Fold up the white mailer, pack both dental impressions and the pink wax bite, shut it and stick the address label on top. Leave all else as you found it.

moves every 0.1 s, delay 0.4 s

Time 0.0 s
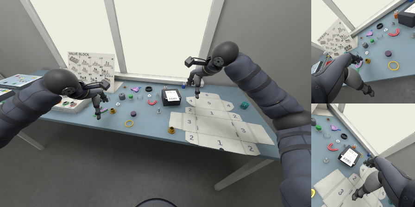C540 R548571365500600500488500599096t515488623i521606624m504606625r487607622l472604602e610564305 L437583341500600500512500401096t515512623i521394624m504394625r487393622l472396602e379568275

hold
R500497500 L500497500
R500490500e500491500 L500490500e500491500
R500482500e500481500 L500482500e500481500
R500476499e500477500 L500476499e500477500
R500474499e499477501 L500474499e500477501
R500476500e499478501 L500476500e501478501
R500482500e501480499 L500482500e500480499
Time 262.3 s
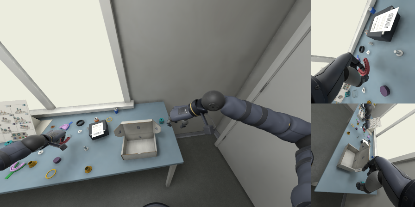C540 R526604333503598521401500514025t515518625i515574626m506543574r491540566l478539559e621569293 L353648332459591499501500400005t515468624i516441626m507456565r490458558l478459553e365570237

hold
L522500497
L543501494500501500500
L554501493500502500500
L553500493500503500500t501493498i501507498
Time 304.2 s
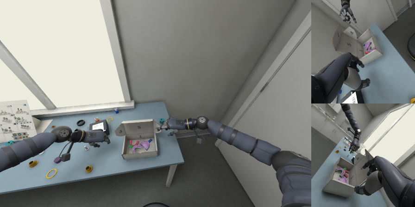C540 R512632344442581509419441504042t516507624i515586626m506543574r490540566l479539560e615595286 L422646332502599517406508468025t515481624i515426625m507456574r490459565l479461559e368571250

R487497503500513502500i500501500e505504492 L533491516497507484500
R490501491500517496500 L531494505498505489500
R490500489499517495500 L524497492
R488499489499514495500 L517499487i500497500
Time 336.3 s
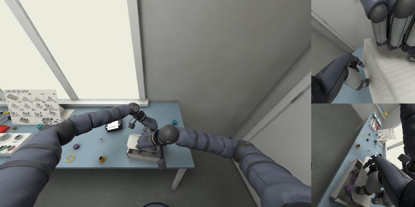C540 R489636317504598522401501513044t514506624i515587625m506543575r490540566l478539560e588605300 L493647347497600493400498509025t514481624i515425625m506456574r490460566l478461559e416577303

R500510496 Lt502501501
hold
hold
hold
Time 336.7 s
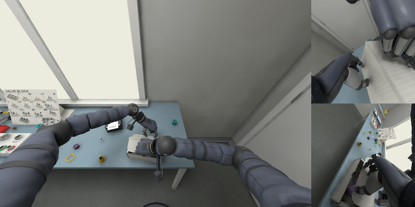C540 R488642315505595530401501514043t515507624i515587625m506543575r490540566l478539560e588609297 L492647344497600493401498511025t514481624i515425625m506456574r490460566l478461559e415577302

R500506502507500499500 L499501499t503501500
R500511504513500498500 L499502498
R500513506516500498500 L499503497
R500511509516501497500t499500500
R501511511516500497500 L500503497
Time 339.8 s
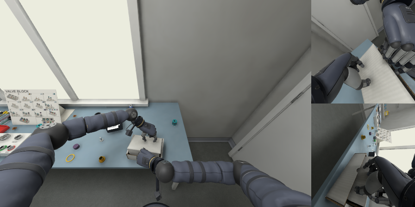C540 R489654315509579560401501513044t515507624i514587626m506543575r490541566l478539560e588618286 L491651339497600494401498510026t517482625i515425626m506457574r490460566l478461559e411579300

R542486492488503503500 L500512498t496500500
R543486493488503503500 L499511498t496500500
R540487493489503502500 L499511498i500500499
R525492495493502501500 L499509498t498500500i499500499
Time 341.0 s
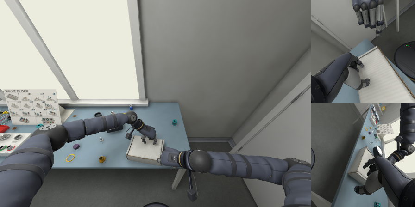C540 R517644305506595530402500520043t515507625i515587626m506543575r490541566l478539560e618597279 L491653337498600493400498510026t515481624i515425625m506457574r490460566l478461559e411580299

L448494509502498499500
L450493510502498499500e475494482
L451494509502498500500e478493483
L451493509502498500500e479494482
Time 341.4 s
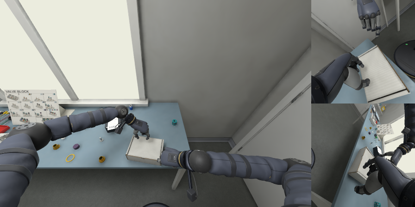C540 R517644305506595530402500520043t515507625i515587626m506543575r490541566l478539560e617597280 L477644340498600496400499508026t515481624i515424625m506457574r490460566l478461559e401574296

L453494508501498499500e482496483
L469497505501499500500
L489499502
hold
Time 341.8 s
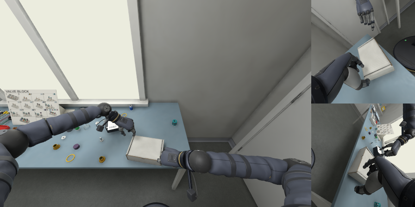C540 R517644305506595530402500520043t515507625i515587626m506543575r490541566l478539560e617597280 L456641344499600499400499505026t515481624i515424625m506457574r490460566l478461559e390572288

hold
hold
R507498518494501501500t500502500i500496500 L496501501503493497500t500496500i500505500
R514496536488502502500t500509500i500489500 L491502502505486494500t500495500
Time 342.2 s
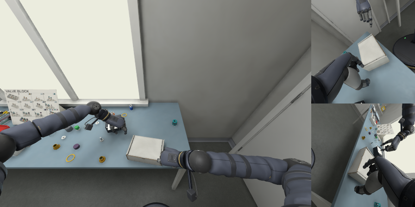C540 R517644305506595530402500520043t515507625i515587626m506543575r490541566l478539560e618597280 L446640345500600500400500503026t515481624i515424625m506457574r490460566l478461559e386571283

R518493546486502503500t500509500i500489500 L489503503506484493500t500495500i500506500
R518493545486502504500t500509500i500488500 L491503503507484493500t500496500i500506500
R519493545486503504500t500509500i500488500 L491502503507484493500t500496500i500505500
R517494541487503503500t500509500i500494500 L490502503507484493500
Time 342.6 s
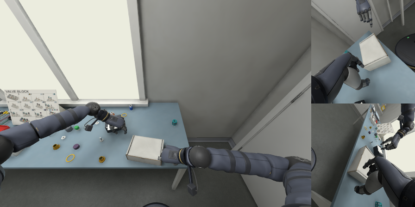C540 R519644310505597525402500521041t515508625i515585626m506543575r490541566l478539560e618595281 L445640346502600503400502497023t515479624i515427625m506457574r490460566l478461559e384571282

R510495525492501502500t500510500i500495500 L490502503507484493500t501488497i502512497m500500498r500499498l501500498
R503498509t500507498i501491498m500500499r500500499l501501499 L491502502507484493500t500498499i500504499m500499500r500499500l501500500
Rt500503500i500498500r500499500l501500500 L491502502507484493500t500501500i500498500m500500501r500500501e490500481
Rt500501500 L491502502507484493500l500500501
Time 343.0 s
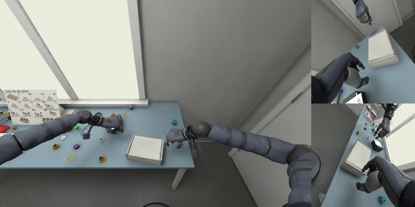C540 R526641328501600505403500524021t515520625i515569626m506543575r490541566l478539560e620585286 L441641347510598514404513474014t515474624i515433626m506457574r490460566l478461559e378573272

L491502502507484494500
L491503503507484493500
Rm500500501 L491503503507484493500
L491503503507484493500
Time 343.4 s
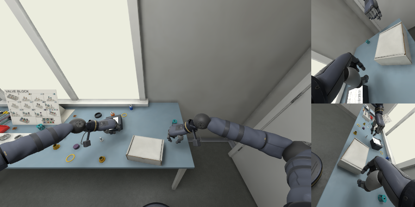C540 R528640333500600500403500525011t515527624i516564625m507543574r490540566l479539560e619584289 L437642349515595527415526455009t515471624i516436625m506456574r490460566l479461559e374574263

L492502502507484493500
L492503502507484493500
L492502503507484494500
L491503503506484494500
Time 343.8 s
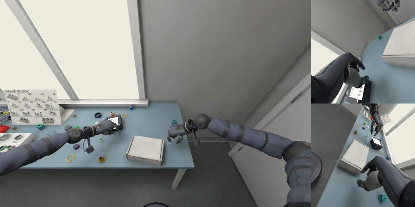C540 R528640333500600500403500525012t515528625i515566626m507543574r490540566l479539560e619584288 L433643351516590540431539439012t515472624i516434625m506456575r490460566l479461560e371575257

L492503503507484493500
L492503503507484493500e503508501
L492502503507483494500
L492502503507483494500
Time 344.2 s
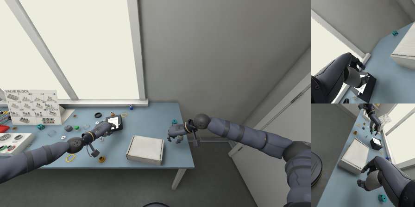C540 R527640332500600500403500525012t515528625i515566626m507543575r490540566l479539560e619584288 L429643353513583554454553429012t515472624i516434625m506456575r490460566l479461560e370576254

L493504503507484493500
L492503504507484493500
L492503504507484494500
L493503503506485494500
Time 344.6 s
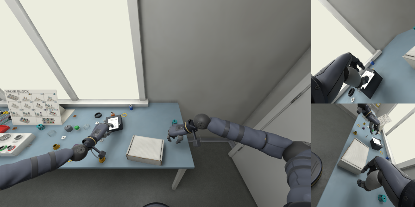C540 R528640333500600500403500525012t515528625i515566626m507543575r490540566l479539560e619584289 L425644354506576565477564427012t515472624i516434625m506456575r490460566l479461560e372580255

L496501502504490496500
hold
hold
hold
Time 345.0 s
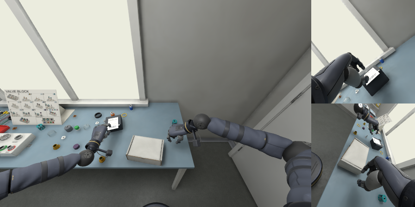C540 R528640332500600500403500525012t515528625i515566626m507543575r490540566l479539560e619584289 L422645356499570572498572430012t515472624i516434625m506456575r490460566l479461560e374585256

hold
hold
R500499499
hold
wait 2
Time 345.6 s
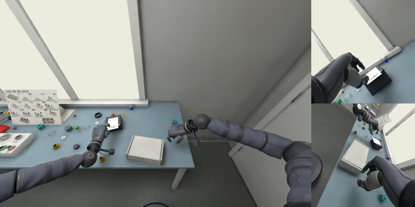C540 R528640333500600500403500525012t515528625i515566626m507543575r490540566l479539560e619584289 L421646356496568573503573432012t515472624i516434625m506456575r490460566l479461560e376588256

L500513506
L499526512
L500530516
L500525516
L500517514e512508513
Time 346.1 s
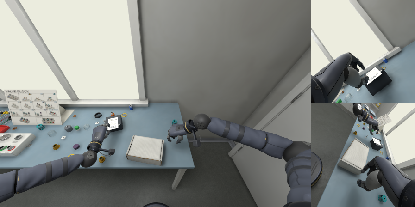C540 R527640332500600500403500525012t515528625i515566626m507543575r490540566l479539560e619584288 L421645356496568573503573432012t515472624i516434625m506456575r490460566l479461560e376588256

L499509513
L499504513
L500503512
L500501508
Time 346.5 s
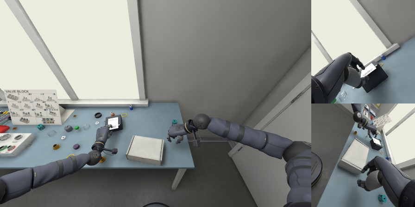C540 R527640332500600500403500525012t515528625i515566626m507543575r490540566l479539560e619584288 L421658363496568573503573432012t515472624i516434625m506456575r490460566l479461560e382595262

L500500503
hold
hold
hold
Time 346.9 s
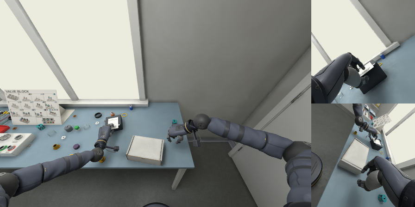C540 R527640332500600500403500525012t515528625i515566626m507543575r490540566l479539560e619584288 L420660368496568573503573432012t515472624i516434625m506456575r490460566l479461560e385596265

Lt500497500i500502500
Lt500496500i500503500
hold
Lt500497500i500503500
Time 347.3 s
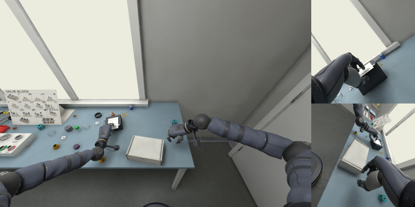C540 R527640332500600500403500525012t515528625i515566626m507543575r490540566l479539560e619584288 L420660369496568573503573432012t515472624i516434625m506456575r490460566l479461560e385596266

Lt500497500i500503500
Li500503500
Lt500497500i500504500
Lt500497500i500504500
Li500504500
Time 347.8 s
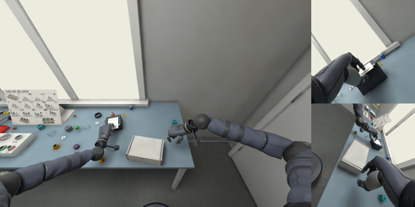C540 R527640332500600500403500525012t515528625i515566626m507543575r490540566l479539560e619584288 L420660368496568573503573432006t515468624i516438625m506457575r490460566l479461560e385596266

Lt499497500i500504500
Lt500497500i500499500
Lt500496500i500499500
Lt500495500
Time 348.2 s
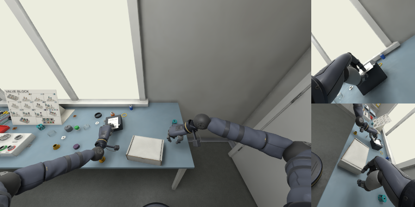C540 R527640332500600500403500525012t515528625i515566626m507543575r490540566l479539560e619584288 L420660368496568573503573432000t515464624i516442625m506457575r490460566l479461560e385596266

Lt500497499i501507499m500500499r500500499
Lt501492497i502513496m500500497r500500497l500500498
Lt501488495i503517494l501500497
Lt501490496i502512495m500500497r500500497
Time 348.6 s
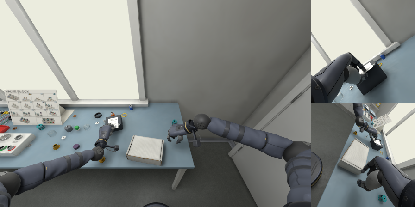C540 R527640332500600500403500525012t515528625i515566626m507543575r490540566l479539560e619584289 L420660368496568573503573432000t515462625i516441626m506456575r490460566l479461560e385596266

Lt500493498i501509497m500500497r500500497l501499497
Lt500494498i501510496m500500497r500500497
Lt500493498i502511496m500500497r500500497l500500498
Lt501492497i502512495m500500497r500500497l500500498
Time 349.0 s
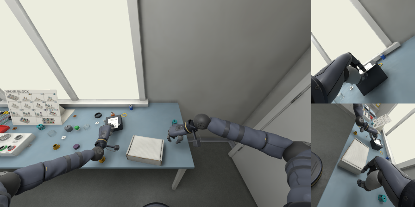C540 R527640332500600500403500525012t515528625i515566626m507543575r490540566l479539560e619584289 L420659369496568574503574432000t516460623i516444625m506456572r490460563l479461557e385596266

L500501500t501490497i502513495m500500497l500500498
L500492501501500500500m500500497r500499498l500499498
L500481501503500500500m500500497
L500473502505500500500i502513495m500500497r500499498l500499499
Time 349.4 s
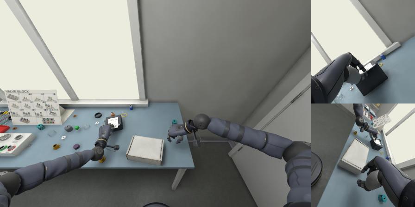C540 R527640332500600500403500525012t515528625i515566626m507543575r490540566l479539560e619584289 L420659369496568574503574432000t515460623i516445625m506456568r490460560l479460554e385596266

L500467503506500500500t501490496m500499498l500499499
L498463504506500500500r499499499
L498460505506501500500e490484499
L497458507506500500500
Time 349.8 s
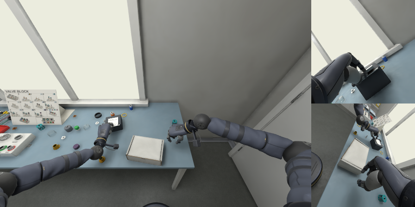C540 R528640332500600500403500525012t515528625i515566626m507543575r490540566l479539560e619584288 L420654369496565575503576435000t516458623i517447624m506456565r490459558l479459552e384595265

L498460506506500500500i502510496m500500499r500498499
R500500500 L499475504
L500490501
hold
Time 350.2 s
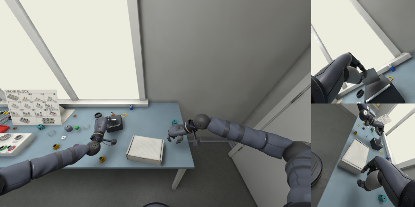C540 R527640332500600500403500525012t515528625i515566626m507543575r490540566l479539560e619584289 L420637371496558581503581442000t515458623i517448624m506455563r490458557l478459551e380590264

hold
L517503487501503500500
L536505474501507500500
L545505467500508500500
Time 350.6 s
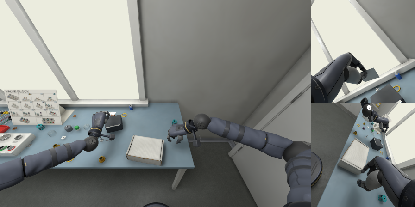C540 R527640332500600500403500525012t515528625i515566626m507543575r490540566l479539560e619584289 L419628373496555583503583445000t516458623i517448624m506455562r490457556l478459551e378586263

L545504468500508500500e502505499
L544505469500509500500
L544506469500509500500
L544506469500508500500
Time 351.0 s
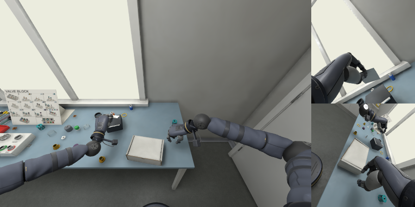C540 R527640332500600500403500525012t515528625i515566626m507543575r490540566l479539560e619584288 L429630366501555584499584446000t516458623i517448624m506455562r490457556l478459551e378587262

L544505468500508500500
L544505468500509500500
L544505469500509500500e511513505
L544505469500508500500e513514507
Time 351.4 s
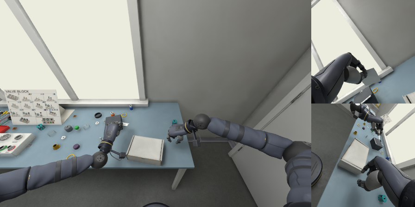C540 R527640332500600500403500525012t515528625i515566626m507543575r490540566l479539560e619584288 L448632352511555583493584446000t516458623i517448624m506455562r490457556l478459551e379591261

L543505470500508500500e515516506
L539508472500508500500e515516504
R497500501 L533510476500507499500
R480503506498500501500 L520516485
